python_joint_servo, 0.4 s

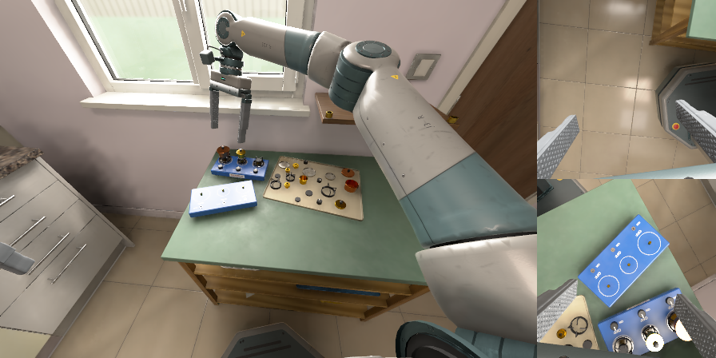R joints 106 6 -93 55 -61 95 -78, 685 33 1062, -17 21 -96, 78 62 0, 128. L joints -2 88 33 134 111 -113 47, 331 466 1025, 0 0 -100, 0 -100 0, 128. Torso joints 624. Base. Head -10 43. Camera 136 -11 1354, 71 -12 -69, -17 -99 0
right.servo_j([1.858, 0.110, -1.631, 0.960, -1.057, 1.655, -1.356])
right.gripper.move(0.128)
left.servo_j([-0.034, 1.543, 0.570, 2.330, 1.937, -1.970, 0.826])
left.gripper.move(0.128)
torso.move(0.624)
base.move(0.000, 0.000, 0.000)
head.move(-0.167, 0.756)

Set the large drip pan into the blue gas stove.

right.servo_j([1.858, 0.228, -1.641, 1.131, -1.000, 1.477, -0.990])
left.servo_j([-0.034, 1.543, 0.570, 2.330, 1.937, -1.971, 0.826])
